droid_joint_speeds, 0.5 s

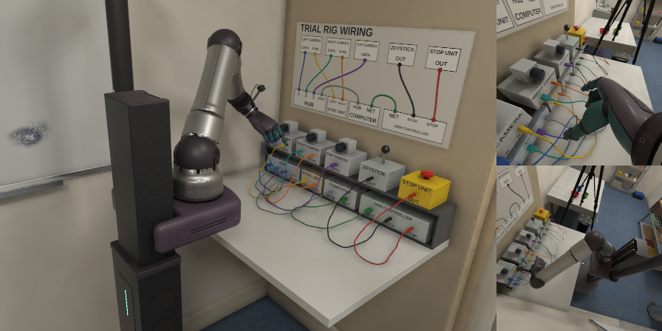R joints -37 43 7 81 127 -75 -13, 576 240 228, 51 0 -86, -1 -100 -1, 66, tips 16 -7 124, 15 104 124, 7 44 74, -10 40 66, -21 39 60. Torso joints 723. Base. Camera -447 -806 683, 60 71 -36, 77 -64 4

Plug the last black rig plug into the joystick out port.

[-0.03, -0.56, 0.09, 0.61, 0.08, -0.05, 0.12, 0.26, 0.000, 0.000, 0.000, 0.000, 0.000, 0.000, 0.000, 0.000, 0.000, 0.000, 0.000, 0.000, 0.000, 0.000, 0.000, 0.000, 0.000, 0.000, 0.000]
